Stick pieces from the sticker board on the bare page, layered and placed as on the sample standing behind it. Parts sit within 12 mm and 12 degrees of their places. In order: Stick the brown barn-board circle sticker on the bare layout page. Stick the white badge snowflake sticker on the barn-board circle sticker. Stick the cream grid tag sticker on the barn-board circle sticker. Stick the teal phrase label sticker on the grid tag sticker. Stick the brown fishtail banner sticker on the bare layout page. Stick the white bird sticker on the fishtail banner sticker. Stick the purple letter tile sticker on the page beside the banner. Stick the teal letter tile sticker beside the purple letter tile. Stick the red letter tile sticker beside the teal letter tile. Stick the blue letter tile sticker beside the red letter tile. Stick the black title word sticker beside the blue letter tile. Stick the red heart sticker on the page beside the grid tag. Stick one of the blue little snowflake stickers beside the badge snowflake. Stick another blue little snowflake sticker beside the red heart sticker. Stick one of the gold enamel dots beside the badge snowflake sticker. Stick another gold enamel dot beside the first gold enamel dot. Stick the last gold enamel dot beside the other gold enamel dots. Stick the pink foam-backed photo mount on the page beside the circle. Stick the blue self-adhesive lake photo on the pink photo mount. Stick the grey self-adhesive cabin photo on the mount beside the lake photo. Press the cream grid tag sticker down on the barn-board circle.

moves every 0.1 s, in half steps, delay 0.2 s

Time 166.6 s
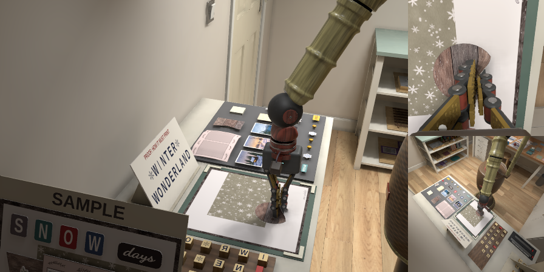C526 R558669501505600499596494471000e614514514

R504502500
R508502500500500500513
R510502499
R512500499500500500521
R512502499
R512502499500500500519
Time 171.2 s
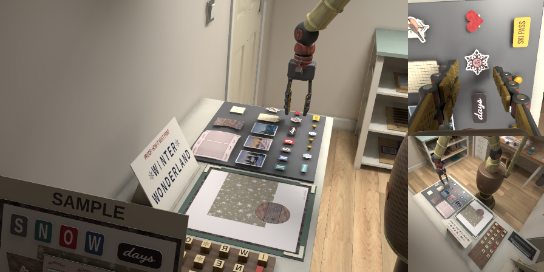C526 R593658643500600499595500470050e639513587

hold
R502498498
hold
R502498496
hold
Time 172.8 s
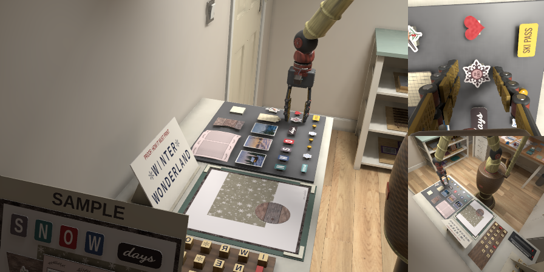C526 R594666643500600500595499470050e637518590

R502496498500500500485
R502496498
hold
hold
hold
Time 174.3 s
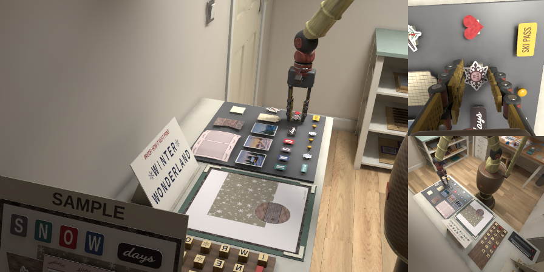C526 R594664643500600500595500470035e638516589

R500470498
hold
R502498498500500500500
hold
R502496496
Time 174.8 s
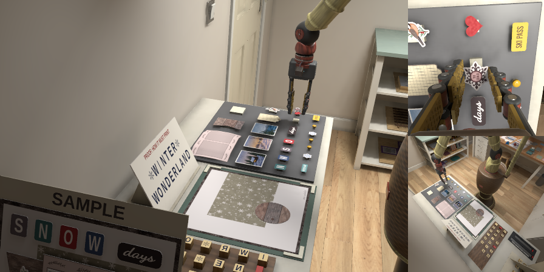C526 R594658643500600500595500470035e639513587

R499494482
R494492466
R486490441
R479486421
R476486401
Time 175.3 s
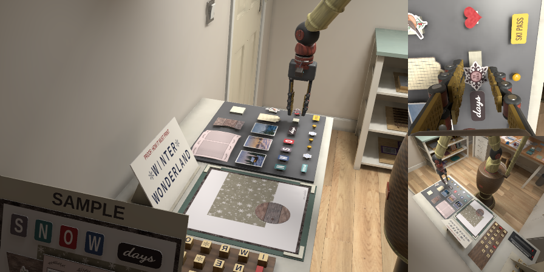C526 R592657637500600500595500470035e639511583

R473486391
R473490387
R473494389
R473500389
R471500390
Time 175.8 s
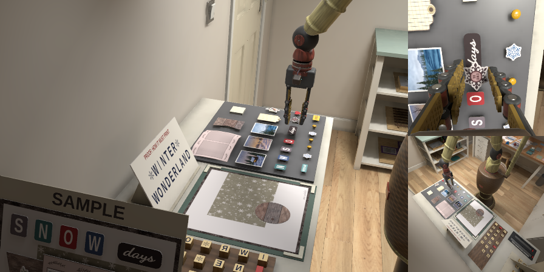C526 R585655609500600501595500470035e636505568

R471498388
R473500387
R473500387
R473500389
R471498392
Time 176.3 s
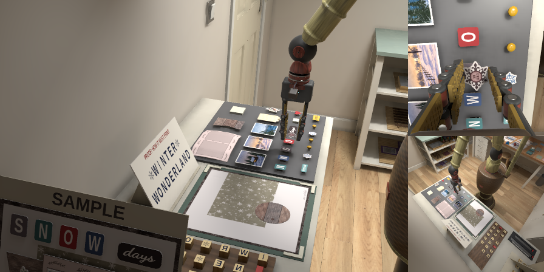C526 R578656580501600501595500470035e633502553

R471500390
R471500390
R471500390498498500500
R471500392
R471500392498500502500
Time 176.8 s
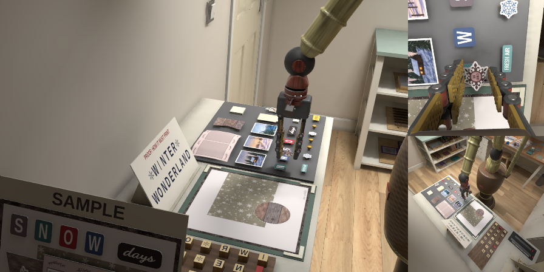C526 R570657551501600501595500470035e628502539

R471500392498500502500
R471498390
R471498390
R471500392
R471504392
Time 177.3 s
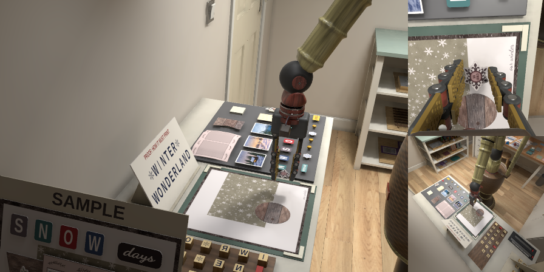C526 R562657522500600501596500471035e624504524

R471510396
R474528409
R482546431
R489546457
R495534478498500502509
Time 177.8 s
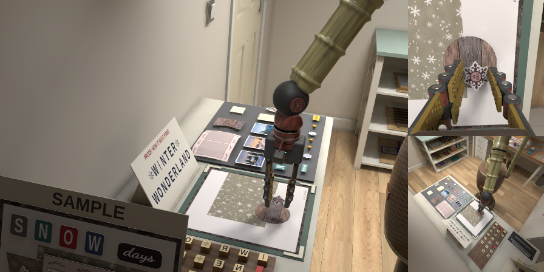C526 R556664497501600501596500471035e617511511

R498516492
R502504500
hold
hold
hold
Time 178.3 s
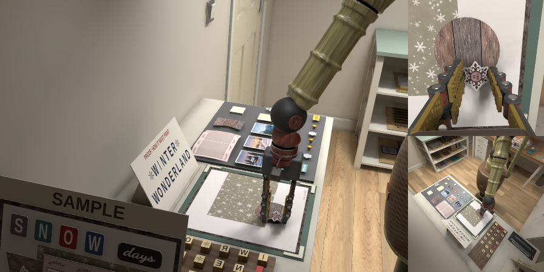C526 R555668493500600500596500471040e615514509

hold
R500492502
R502486502500500500490
R508486500500500498486
R516492497500500496472
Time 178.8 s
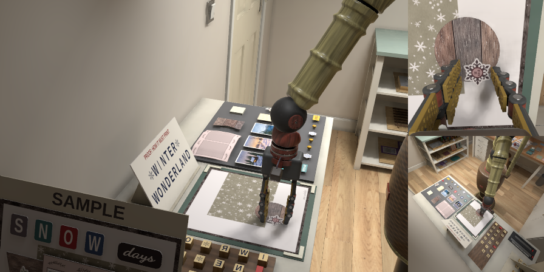C526 R555668493500600500596500471044e615514509

R518496497498500496500
R516500497
R510504499
R506508500500500498500
R502508502
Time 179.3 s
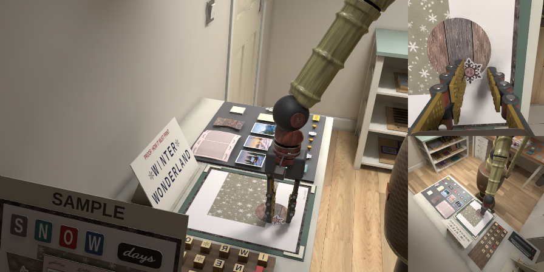C526 R558668493502600499596498471024e616513509

R502506502
hold
hold
R504486508
R505466516500500500540
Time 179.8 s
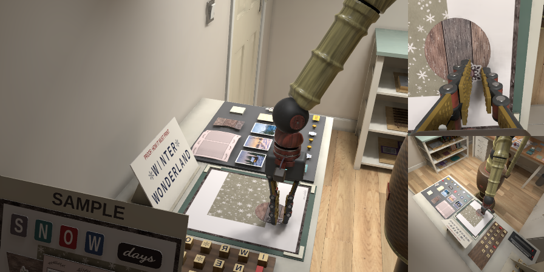C526 R558668493502600499596498470015e615514509

R504440538500500500540
R508430560500500500540
R509444584500500500540
R510468600500500500540
R511486610500500500540
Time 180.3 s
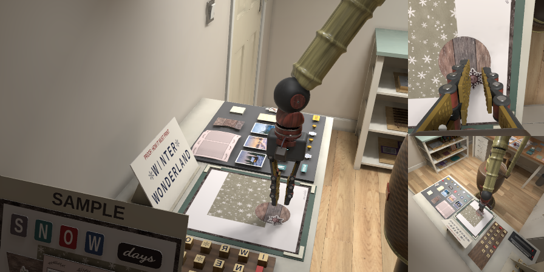C526 R559656504502600499596498471022e622505516

R511494612502500500540
R511496612502500500540
R511496610502500500540
R511496612502500500538
R511498612
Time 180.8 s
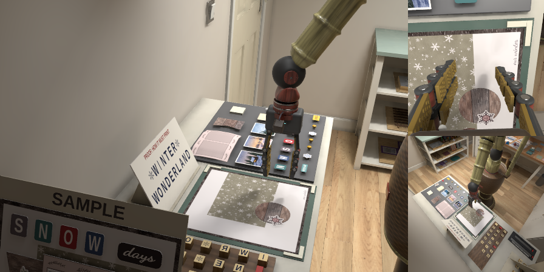C526 R561655533502600499596498470066e624503531

R511498612502500502500
R511498612
R511496612
R509498614
R509498614
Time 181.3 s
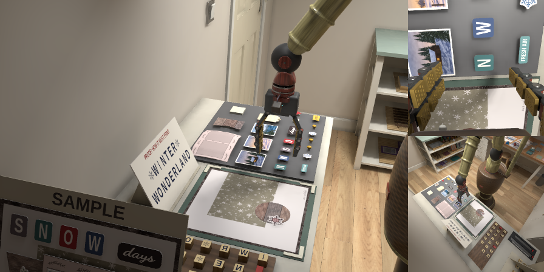C526 R563655562501600499595498470095e626504545

R511498612
R511498612
R511498612
R509496612502500502500
R509496612
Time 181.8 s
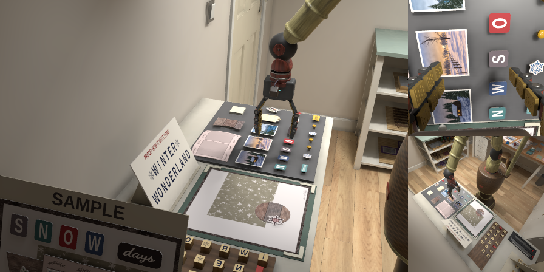C526 R566655591501600499595498470095e626507560

R511498612
R511500612
R509504610
R509508608
R510516604
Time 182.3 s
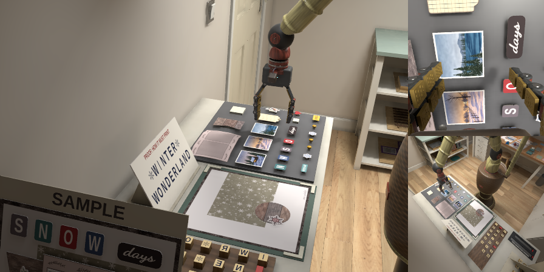C526 R568655621501600499596499470095e627513575

R510518596
R509518576502502502500
R505512552
R501504524
hold
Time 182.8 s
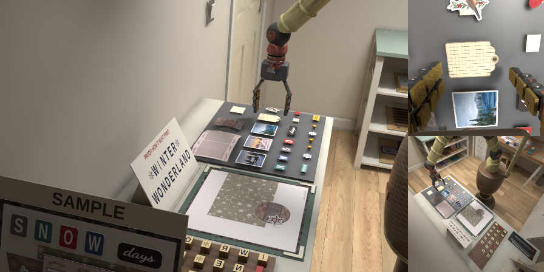C526 R570660643500600499595499470095e626521586

hold
hold
hold
hold
R500510500
R500524502500498500500
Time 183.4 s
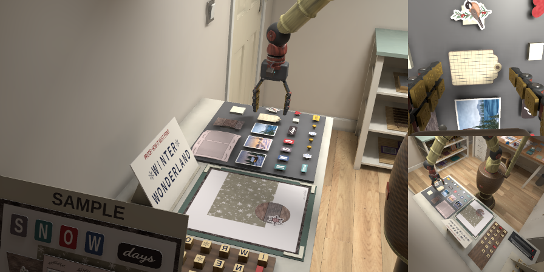C526 R570660645500600500595500470095e626523588

R502532502
R502526500
R502514498
hold
hold
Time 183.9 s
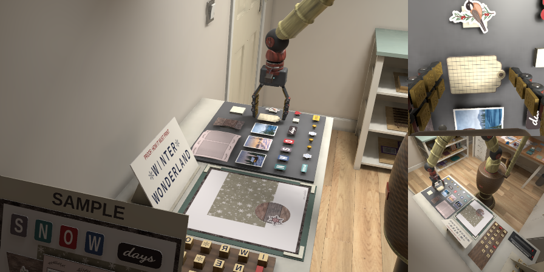C526 R570667645500600499596499470095e624527590

R502494496502498500485
hold
R500496498500500500500
hold
hold
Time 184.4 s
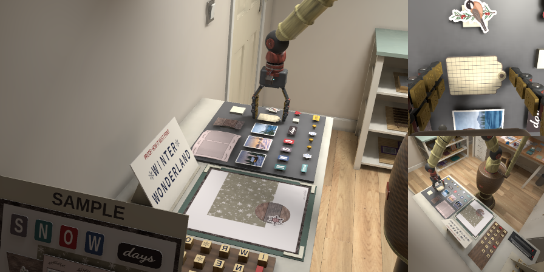C526 R569667645500600500596500471093e624527590

hold
hold
hold
hold
hold
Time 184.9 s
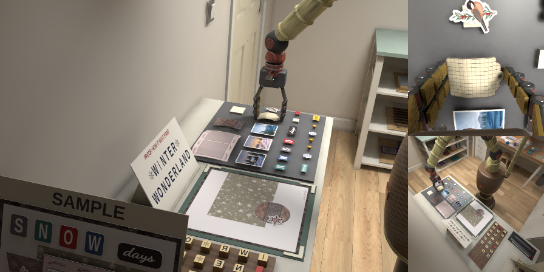C526 R569667645500600500596500471080e624527590

hold
hold
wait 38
R502494498
R502484498
R502470498
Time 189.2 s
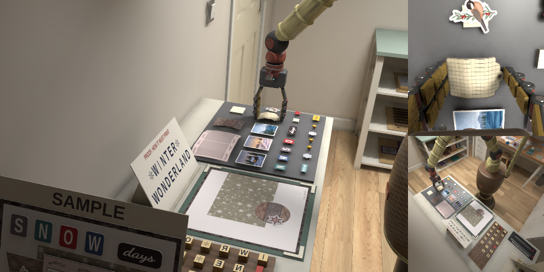C526 R569667645500600500596500471080e624527590

R502458498
R502456498
R502470498
hold
hold
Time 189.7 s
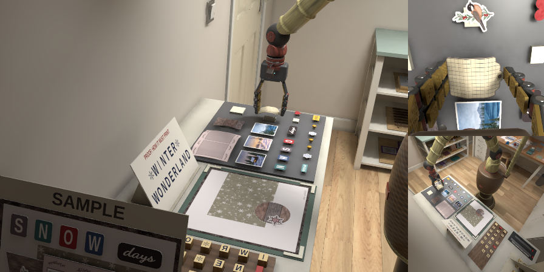C526 R569659645500600500596500471080e627522588

hold
hold
R502496496
R502496496
R502494496
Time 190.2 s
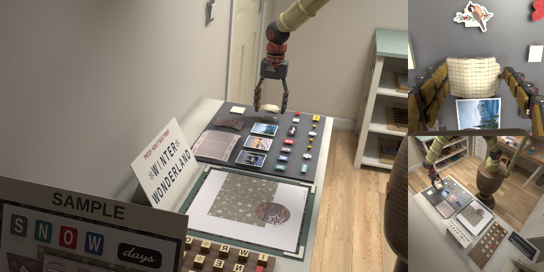C526 R569659645500600500596500471080e627522588

R500494496
hold
hold
hold
R501494484
R500492466
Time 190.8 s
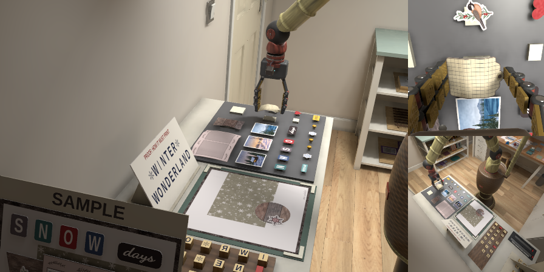C526 R569659645500600500596500471080e626522588

R498488440
R495484418
R492484400
R493488392
R493492388
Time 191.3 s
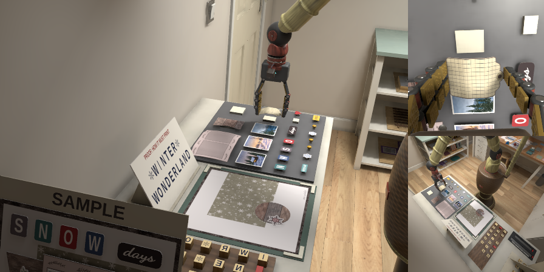C526 R568657629500600500596500471080e627516579

R493494388
R493498386
R493500386
R491500388
R493500388
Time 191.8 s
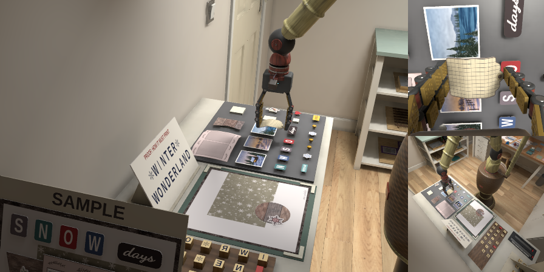C526 R566657599500600501596500471080e626509563

R493498388
R493500388
R491500390
R491500390
R493498390
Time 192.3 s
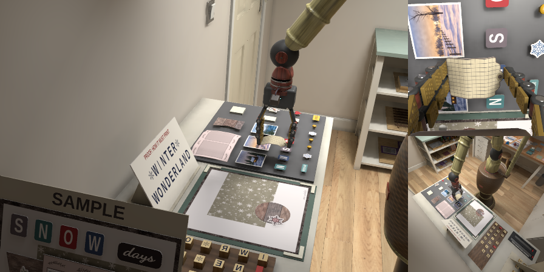C526 R563657570500600501596500471080e625506549

R493500388
R493500390
R491500390
R491498390
R491500390
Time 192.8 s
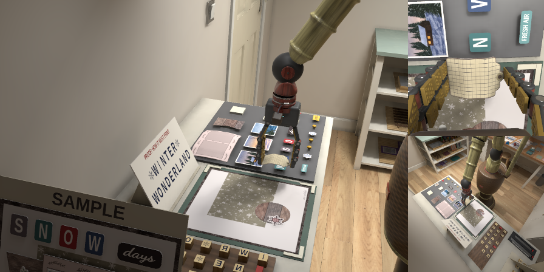C526 R561658540500600501596500471080e623505534

R491504390
R491510394
R492528410
R496544432
R500546460498500500500
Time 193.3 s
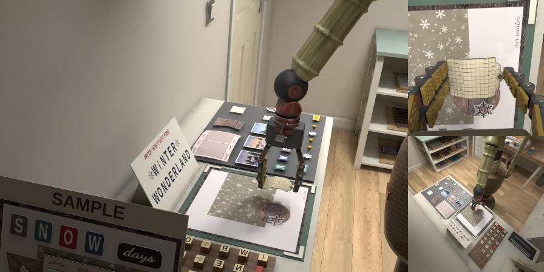C526 R559661513500600501596500471080e620507520

R497534480498500502509
R500516494
hold
R502498502
hold
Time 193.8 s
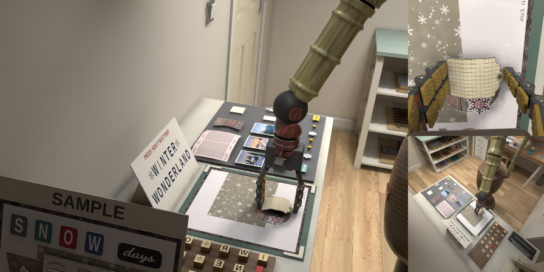C526 R558669507500600500596500471080e616513516

hold
R502494502
R502488502
R504482500500500500487
R508484500
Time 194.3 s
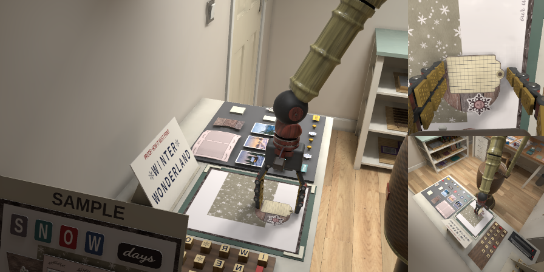C526 R558669507500600500596500471089e616512516

R514490497500500500473
R518494497
R518494495
R512500497
R506506500
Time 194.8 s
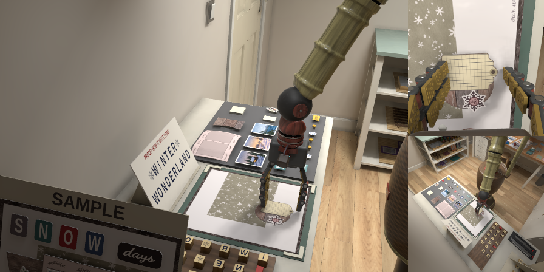C526 R561667506500600500596500471070e619510516

R502510502
R502506502
hold
hold
hold
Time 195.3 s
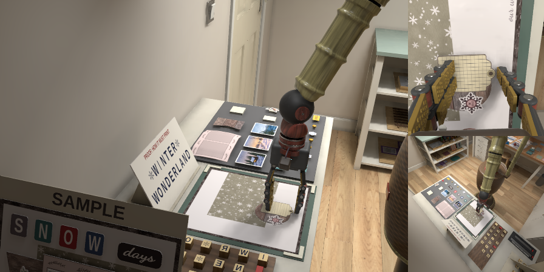C526 R562668506500600500596500471062e618511516

R504482504
R506462508500500498465
R512438525
R523430547
R535446572
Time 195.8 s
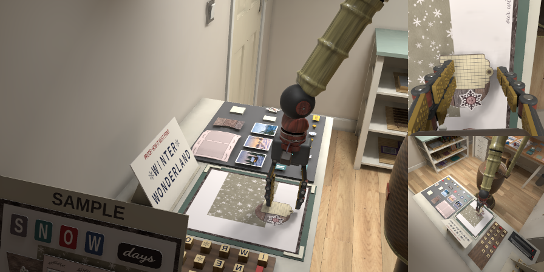C526 R563662508500600500596500471062e622507517

R542472590
R546490597
R546496599502502500500
R548498599
R548500597
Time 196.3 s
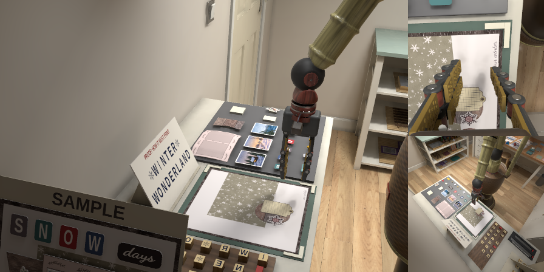C526 R572655530500600499595500470033e632499529

R546504595
R542510590
R532516570
R523518547
R513512523
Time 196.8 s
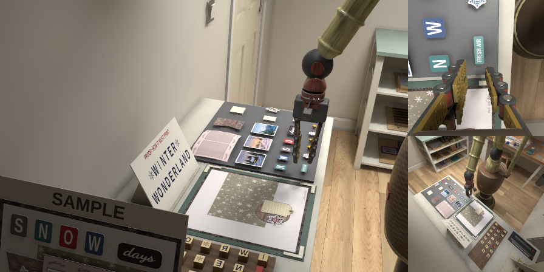C526 R583657553500600499595500470027e636498540

hold
hold
hold
hold
hold
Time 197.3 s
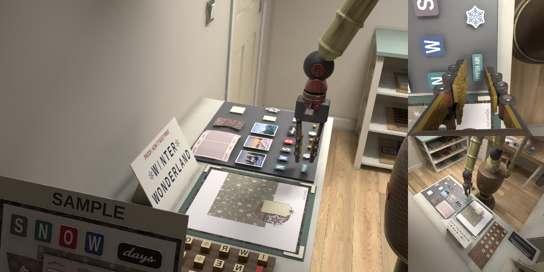C526 R584659556500600500595500470027e635499542

R502498504
R502498506
R502498506
hold
hold
hold
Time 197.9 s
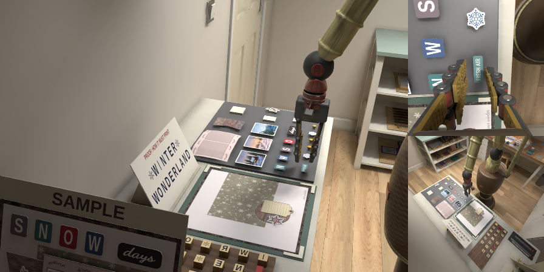C526 R584659556500600501595500470027e635500542

R502514498
R504530496
R504536496
R502530500498502500500
R504516500
hold
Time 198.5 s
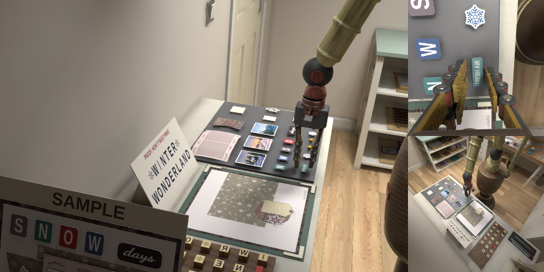C526 R584665556500600500595500470027e630504543

hold
R502498502500500502486
hold
R502498502500500500500
hold
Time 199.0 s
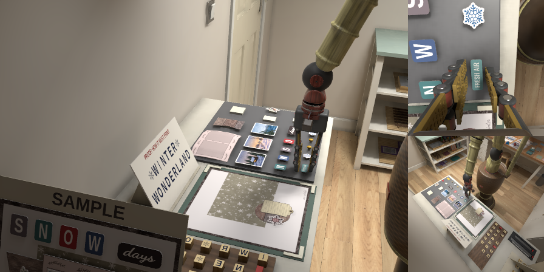C526 R585667556500600500595500469027e630504543

hold
hold
hold
R500496502500500500495
hold
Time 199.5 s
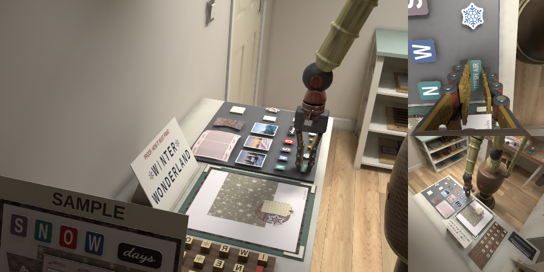C526 R585667556500600500595500469015e630504543

R502484500
R502470500
R502460500
R502458502
R502472502
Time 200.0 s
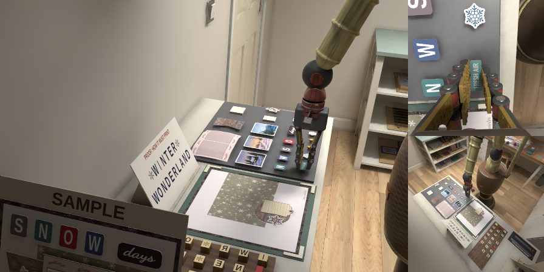C526 R584663556500600500595500469015e633501542

R502488502
hold
hold
R495492488
R488486473
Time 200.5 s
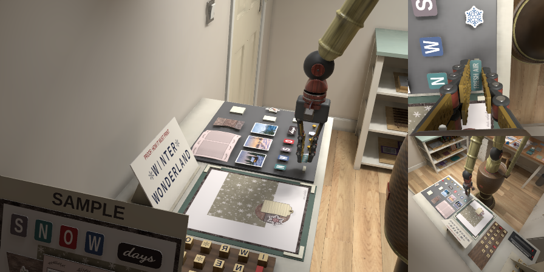C526 R584659556500600500595500469015e635499542

R475484451
R464486434
R455494417500498500500
R448498407
R448502403
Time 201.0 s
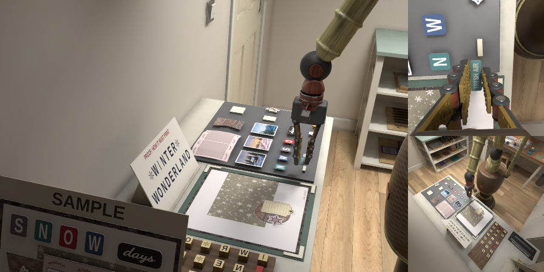C526 R578656544500600501595500469015e633499534

R448502403
R450506405
R450512407
R457528423
R468544442
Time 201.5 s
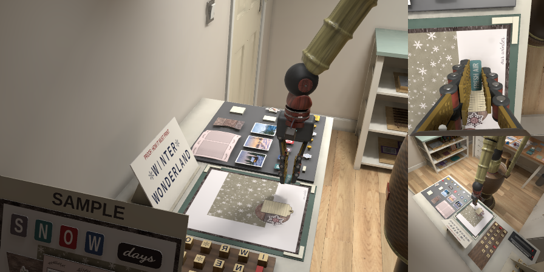C526 R564658518501600501595500470015e624505521

R482546467
R493536486498498502510
R500516500498498502506
hold
R502498502
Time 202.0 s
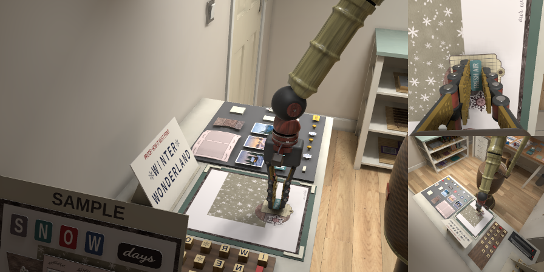C526 R558668507501600501596499471015e616512516

hold
hold
R502496502
R502490502
R504484502500500500487
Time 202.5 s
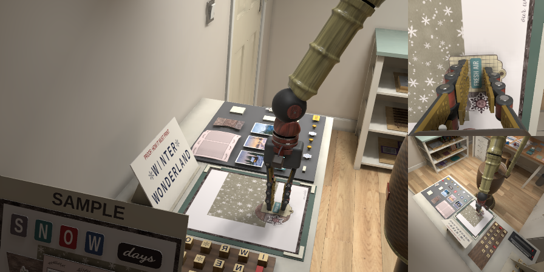C526 R558668507500600500596500471021e616512516

R508486500498500496500
R514494497498500492500
R510504497
R504510500
R502510502
